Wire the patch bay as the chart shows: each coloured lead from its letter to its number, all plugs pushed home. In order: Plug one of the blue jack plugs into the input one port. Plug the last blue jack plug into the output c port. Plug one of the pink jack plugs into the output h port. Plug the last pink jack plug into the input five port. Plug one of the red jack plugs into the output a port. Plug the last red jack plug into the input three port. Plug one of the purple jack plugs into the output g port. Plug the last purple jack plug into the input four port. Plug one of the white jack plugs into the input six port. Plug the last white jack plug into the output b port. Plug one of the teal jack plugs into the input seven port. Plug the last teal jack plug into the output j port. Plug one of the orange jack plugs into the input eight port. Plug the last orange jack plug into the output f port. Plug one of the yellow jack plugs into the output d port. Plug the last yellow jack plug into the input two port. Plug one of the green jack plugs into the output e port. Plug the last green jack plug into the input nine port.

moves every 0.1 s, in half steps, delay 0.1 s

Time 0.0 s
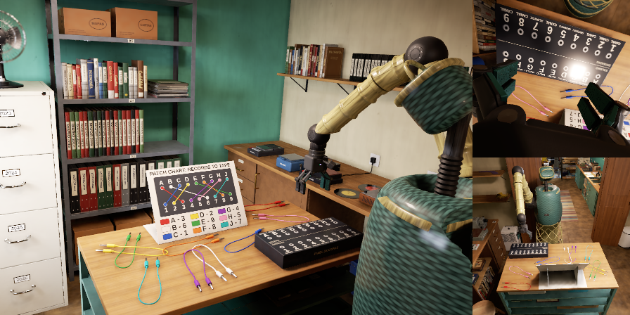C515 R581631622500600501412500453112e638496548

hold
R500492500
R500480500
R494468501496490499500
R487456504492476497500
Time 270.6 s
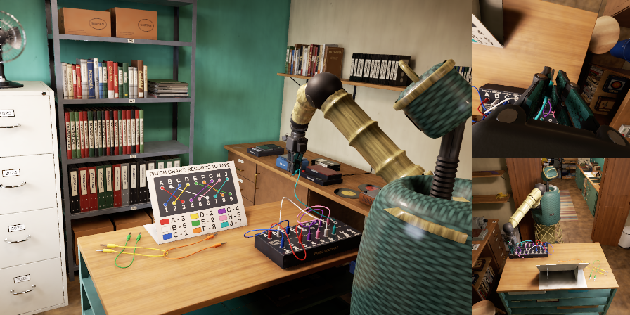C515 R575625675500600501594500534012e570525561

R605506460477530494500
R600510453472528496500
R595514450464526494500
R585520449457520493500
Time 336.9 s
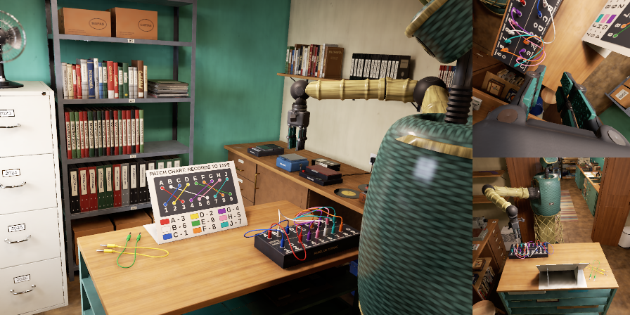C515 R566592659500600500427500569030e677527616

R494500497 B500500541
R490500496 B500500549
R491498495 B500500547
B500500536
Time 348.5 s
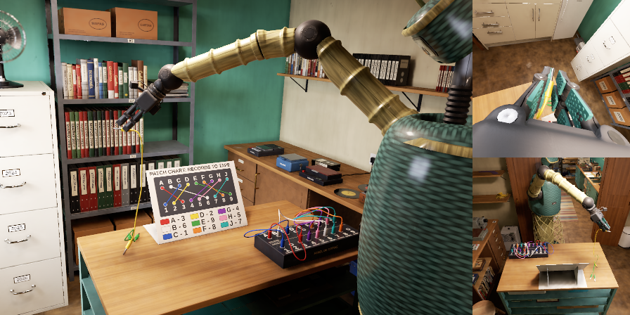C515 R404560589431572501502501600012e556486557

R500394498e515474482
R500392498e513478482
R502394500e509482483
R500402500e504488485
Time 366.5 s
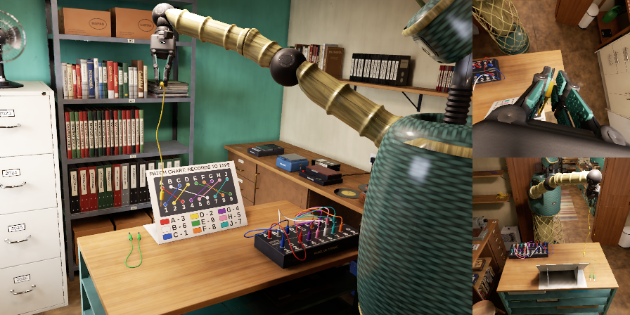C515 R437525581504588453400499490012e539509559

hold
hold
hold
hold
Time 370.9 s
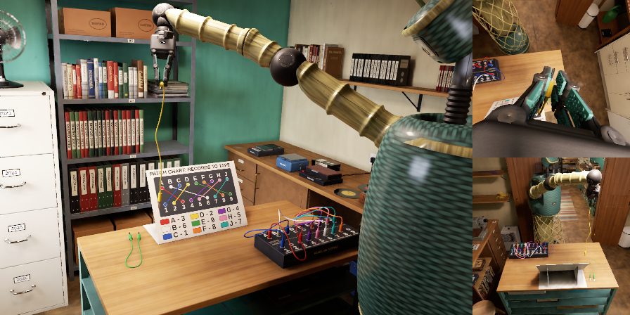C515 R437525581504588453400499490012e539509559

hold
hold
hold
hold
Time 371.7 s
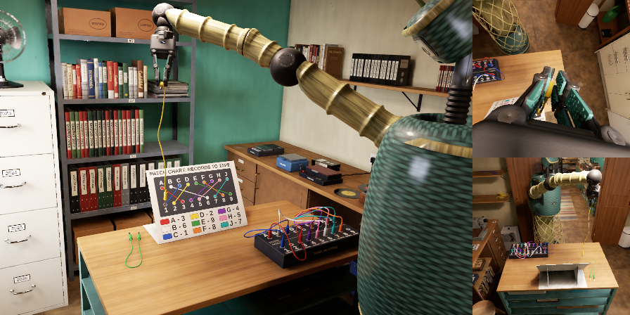C515 R437525581504588453400499490012e539509559

hold
hold
hold
hold
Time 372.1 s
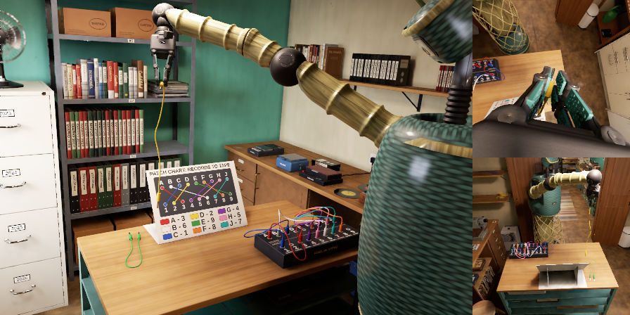C515 R437525581504588453400499490012e539509559

hold
hold
hold
hold
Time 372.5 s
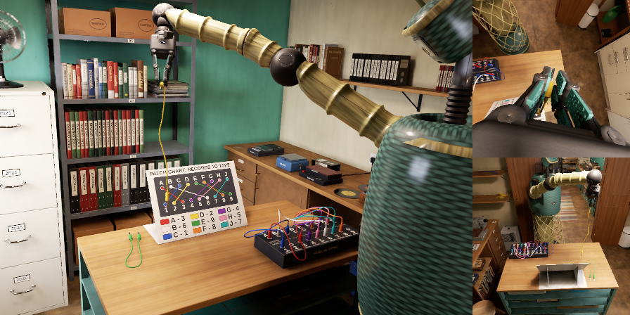C515 R437525581504588453400499490012e539509559

hold
hold
hold
hold
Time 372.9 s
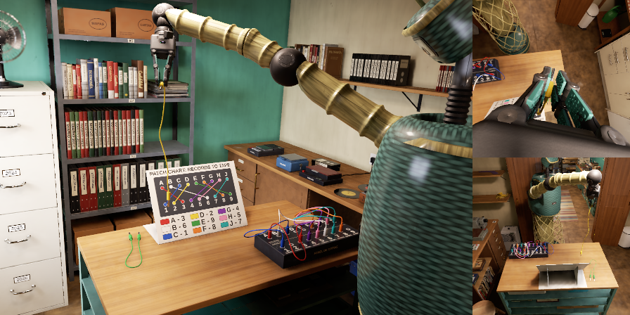C515 R437525581504588453400499490012e539509559

hold
hold
hold
hold
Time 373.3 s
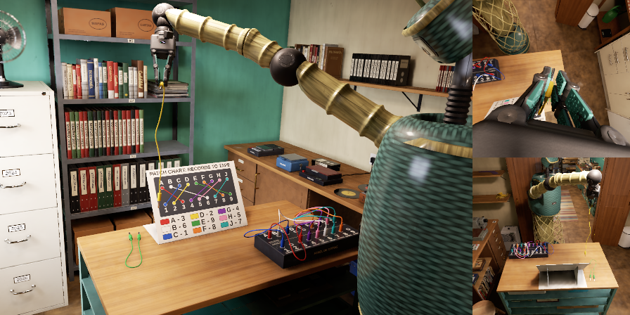C515 R437525581504588453400499490012e539509559

hold
hold
hold
hold
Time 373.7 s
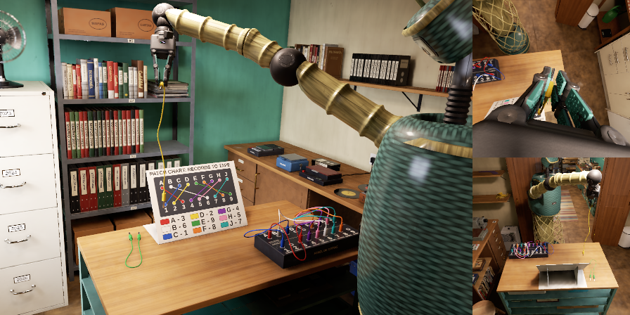C515 R437525581504588453400499490012e539509559

hold
hold
hold
hold
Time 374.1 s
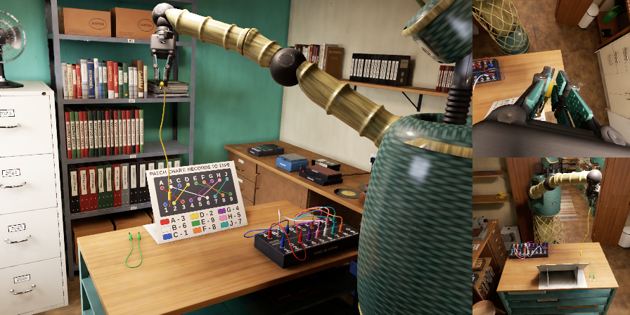C515 R437525581504588453400499490012e539509559

hold
hold
hold
hold
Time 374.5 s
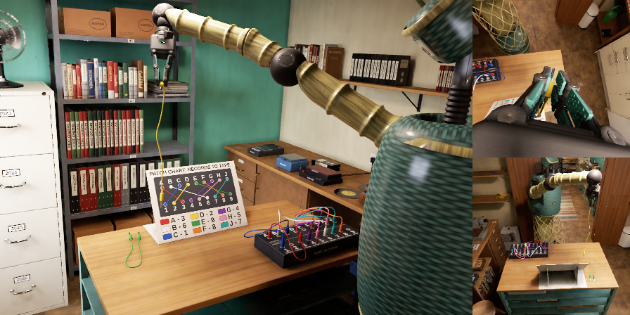C515 R437525581504588453400499490012e539509559

hold
hold
hold
hold
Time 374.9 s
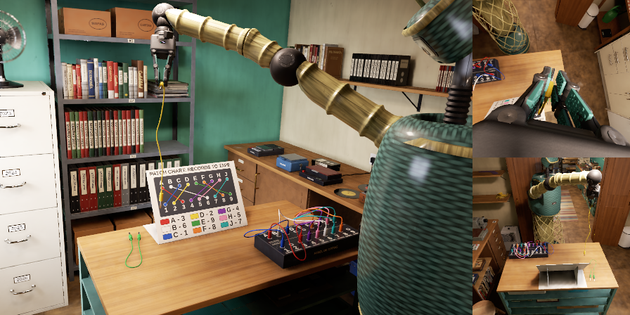C515 R437525581504588453400499490012e539509559

hold
hold
hold
hold
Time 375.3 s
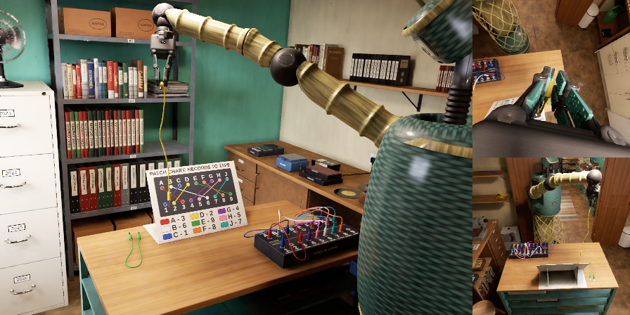C515 R437525581504588453400499490012e539509559

hold
hold
hold
hold
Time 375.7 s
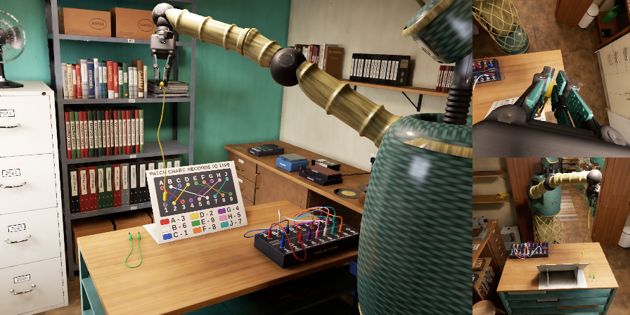C515 R437525581504588453400499490012e539509559

hold
hold
hold
hold
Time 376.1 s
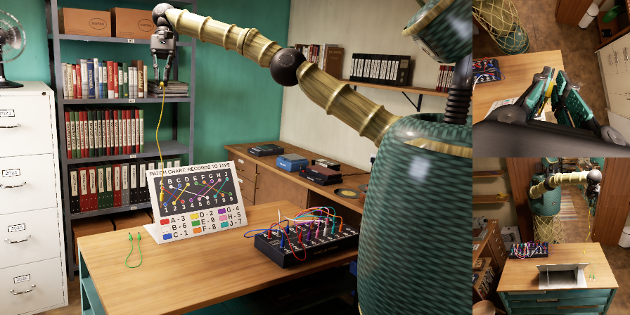C515 R437525581504588453400499490012e539509559

hold
hold
hold
hold
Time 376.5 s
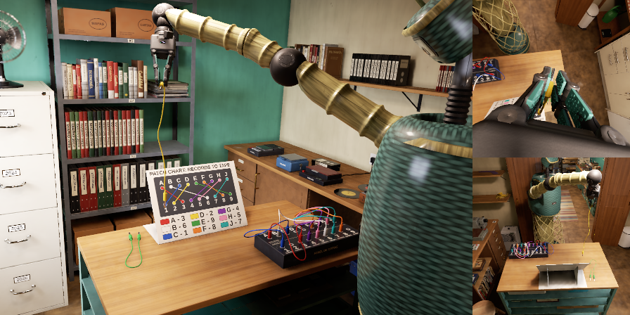C515 R437525581504588453400499490012e539509559

hold
R502500498502496498500
R504500499506494499500
R507504497510488500500
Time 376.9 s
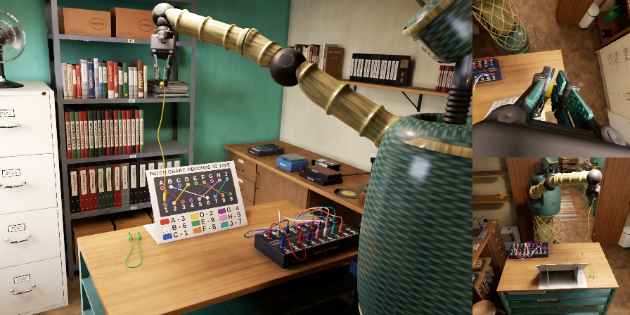C515 R437526581505589455401500489012e539509559

R514506498514482502500
R519508497519476505500
R525510498523470508500
R529512498525460510500
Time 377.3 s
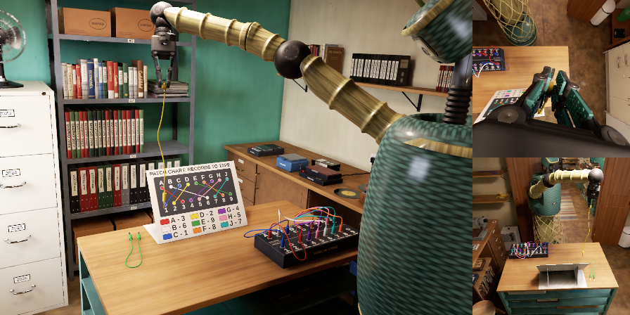C515 R440528581509594466404500473012e546497557

R533514499525452510500
R536516502522448512500
R540518504518446513500
R541516506514444512500
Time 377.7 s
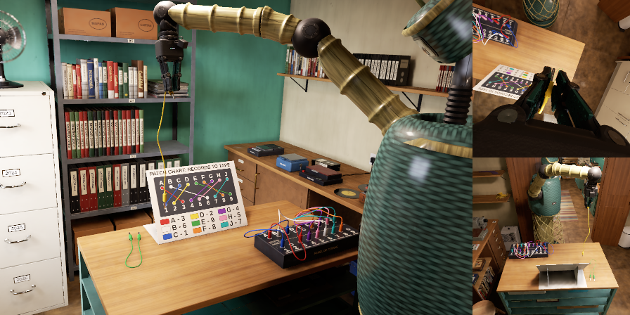C515 R447531581510599487420500440012e560482555

R540516506511444510500e562462520
R535518508507444509500
R535520510505442509500
R535516510503442507500
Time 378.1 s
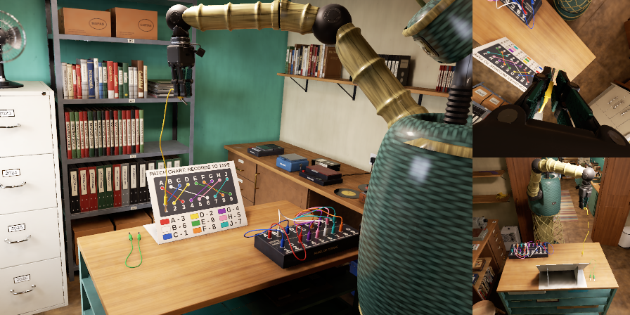C515 R456536583505600498454500411012e573475561

R535516508501442504500
R533516509499442504500
R531518511500442502500e543508547
R531520511500440502500e537512546
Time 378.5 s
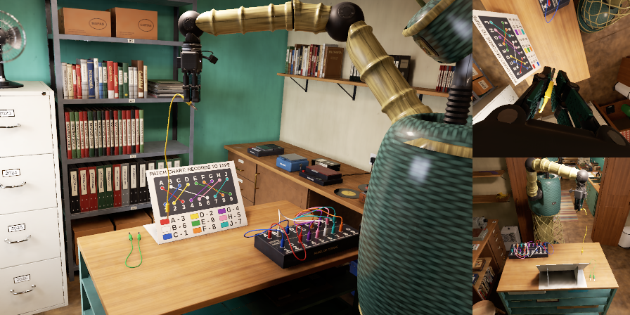C515 R463539585502600501497501400012e583474569

R529520511498440502500e536514542
R527518508498442502500e532516541
R525518508498442500500e528518541
R523520508498440500500e526520539
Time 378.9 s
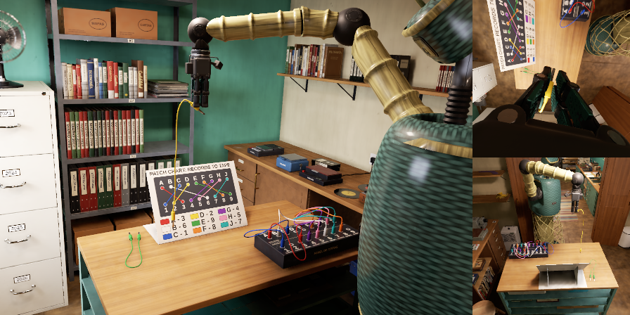C515 R470544588500600500542500409012e590478579

R521522509500440500500e526522539
R521524507500440500500
R521526505498442500500
R519528505498442500500
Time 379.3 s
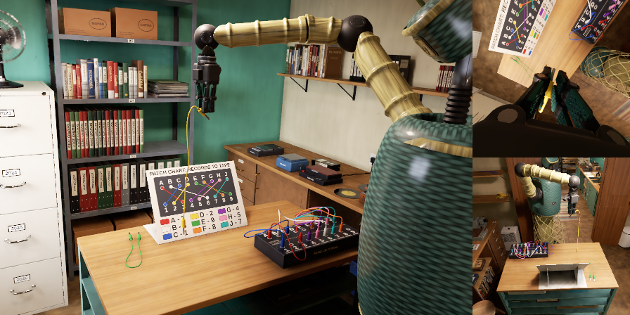C515 R475549590500600501578500438012e595482587

R517530505498440502500
R515536504496440501500
R516544502494442501500e516542541
R514554502492444501500e514548543
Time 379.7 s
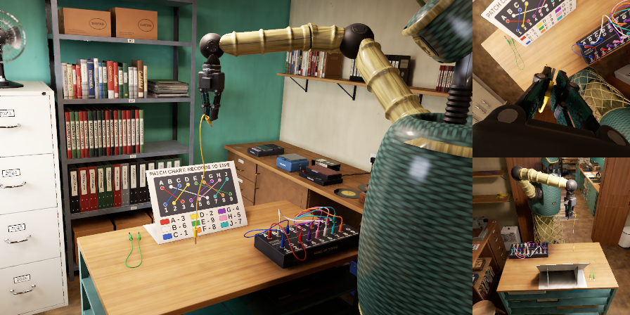C515 R478557591500600499598500479012e599490595

R514566504492446501500e510550542
R514578504492454501500e506548539
R516590502494462499500e502548537
R523596506496474499500e509546534
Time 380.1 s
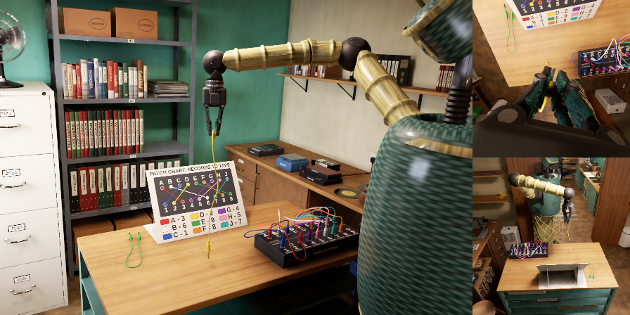C515 R481573592501600493599500517012e600500604

R533596511496484499500e519544533
R550586518494492499500e537542536
R565574522494498499500
R577560526494500499500
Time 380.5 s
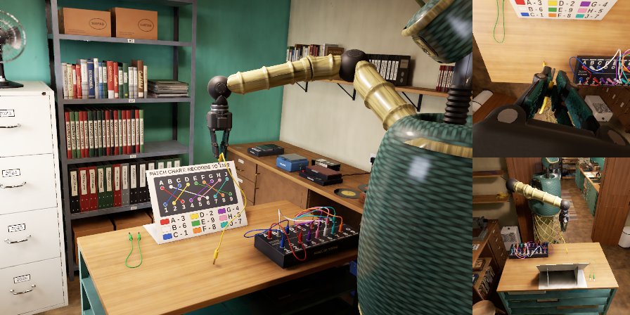C515 R490593595503599490596500528012e608509611

R585552527492500499500
R587546528490500496500
R588544530488500496500e578542530
R588542532486500496500e581548529
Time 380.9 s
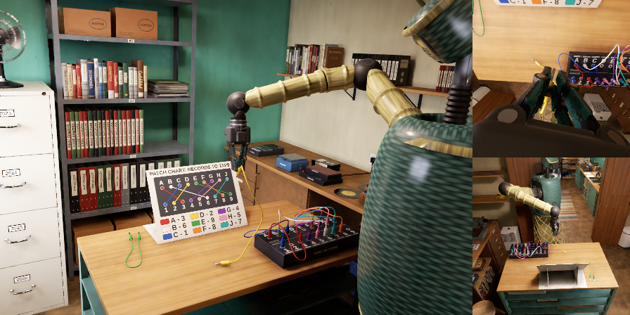C515 R509605602504599484596500528012e625517618

R590542532485500494500e579550525
R588540530483500493500
R586540530481500493500
R586544530477500492500
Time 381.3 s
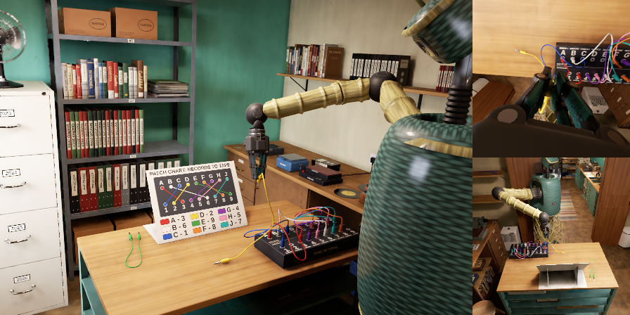C515 R529614610508596472596500528012e643528623

R584546529475500492500
R581550529473500492500
R579552527469498491500
R573556524469498491500e529554509
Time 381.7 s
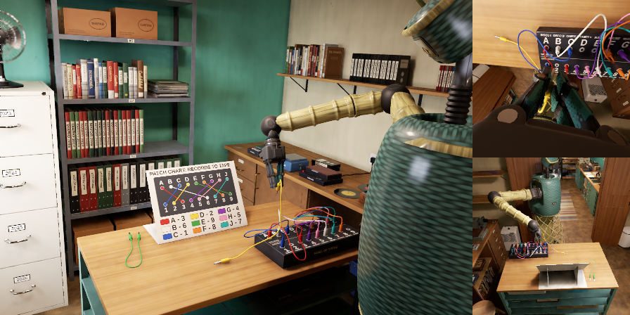C515 R548625617513588454596500528012e655540625

R565560522469500491500e521550507
R554558519471500491500e505540507
R543552513473500492500
R531544507479500493500
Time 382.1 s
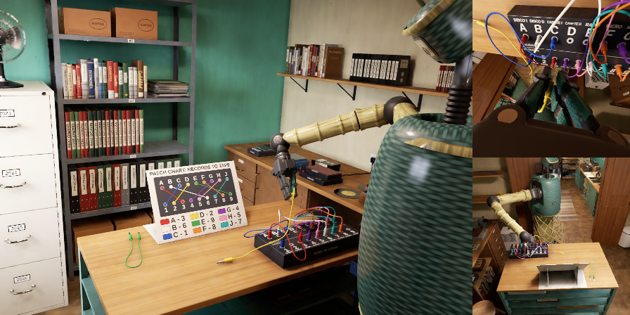C515 R562638622518574435596501528012e657549627

R521534505485500494500
R512522502490498496500
R506514499494500499500
R502506500498500500500
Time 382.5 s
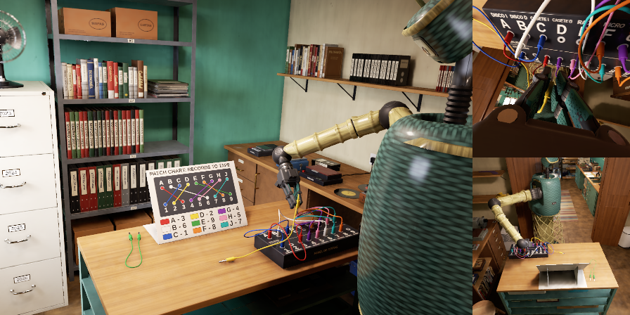C515 R566645623521565427596500528012e654552628

hold
hold
hold
hold
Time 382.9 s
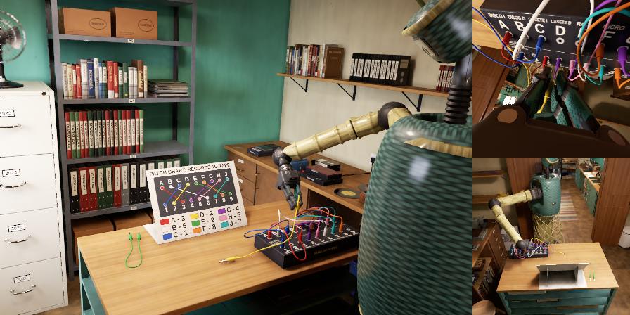C515 R566646623521565427596500528012e654552628

hold
R499498496
hold
hold
hold
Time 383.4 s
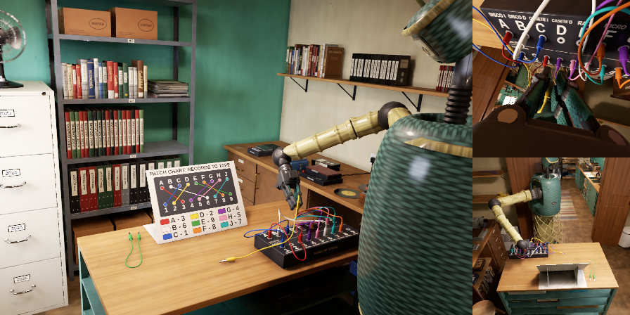C515 R566646623521565427596500528012e654552628

R499502504
R498508510
R497514518
R496518526
R497524530
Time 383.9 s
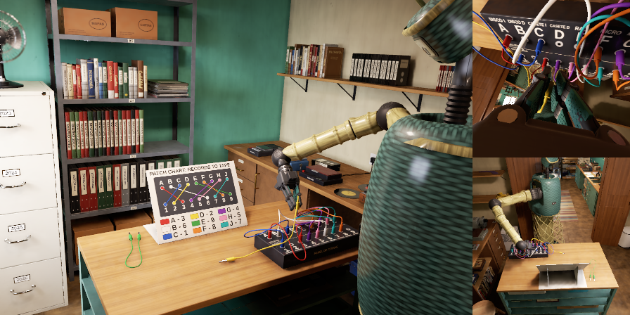C515 R566648626521565427596500528012e651553628

R497528530
R498532528
R498534524
R498538514
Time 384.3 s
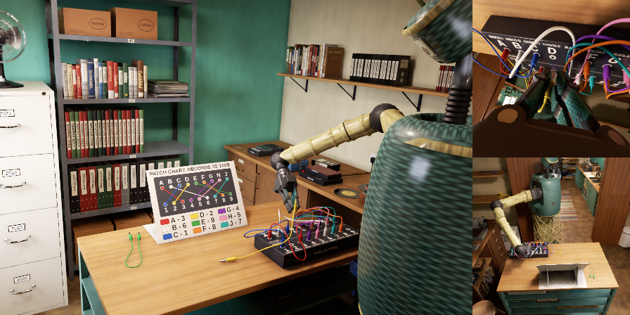C515 R565655633522564427596500528012e644556629

R499538504
R502526484
R503510466
R505502458
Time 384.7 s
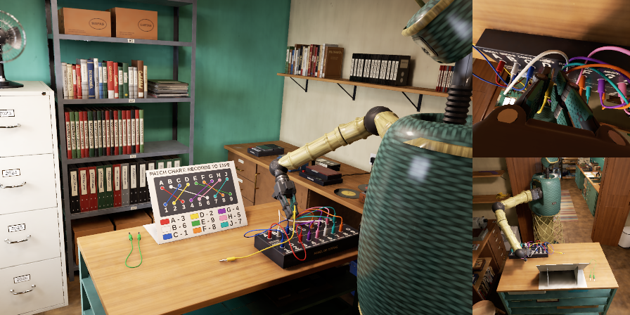C515 R565662632522565427596500528012e643557629

R504498460
R500498472e518504499
R501498482
hold
